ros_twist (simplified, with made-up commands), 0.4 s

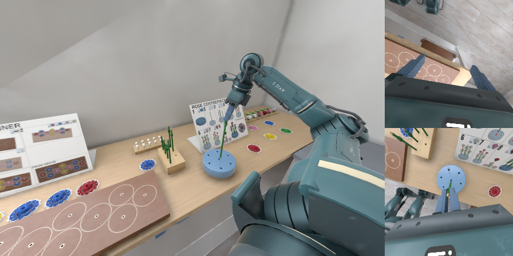R 355 -501 295, 24 7 -97, 27 -96 0, 6. L 338 331 235, 0 0 -100, 0 100 0, 110. Base. Head -43 30. Camera 96 -62 522, 64 -59 -50, -68 -73 0

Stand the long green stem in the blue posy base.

right_twist: {linear: {x: 0.011, y: 0.001, z: -0.038}, angular: {x: 0.00, y: 0.00, z: 0.00}}
right_gripper: {position: 0.000}
left_twist: {linear: {x: 0.000, y: 0.000, z: 0.000}, angular: {x: 0.00, y: 0.00, z: 0.00}}
left_gripper: {position: 0.110}
cmd_vel: {linear: {x: 0.000, y: 0.000}, angular: {z: 0.000}}
head: {pan: 0.00, tilt: 0.00}
